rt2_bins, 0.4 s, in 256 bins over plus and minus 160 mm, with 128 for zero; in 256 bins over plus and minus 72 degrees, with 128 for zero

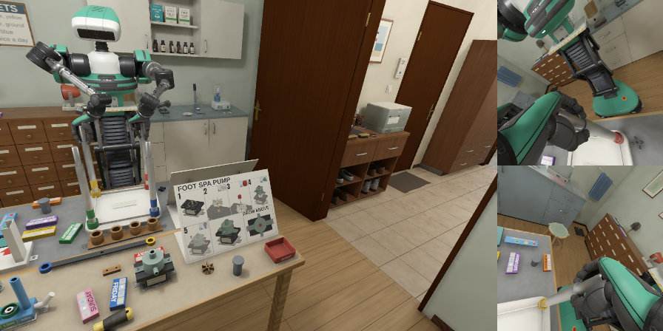R 484 -137 314, 1 -1 -100, -63 -77 0, 20, tips 16 28 124, 24 63 125, 6 63 124, -10 43 56, -22 42 51. L 498 108 317, 0 -1 -100, 92 38 0, 20, tips 15 -29 124, 24 -63 125, 6 -64 125, -10 -43 56, -22 -42 51. Base. Camera 1743 -41 772, -77 47 -44, 48 87 8

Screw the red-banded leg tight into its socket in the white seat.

0 129 128 129 128 127 120 242 128 128 128 128 128 128 128 128 128 128 128 128 128 128 128 128 128 128 128 128 119 243 128 128 128 128 128 128 128 128 128 128 128 128 128 128 128 128 128 128
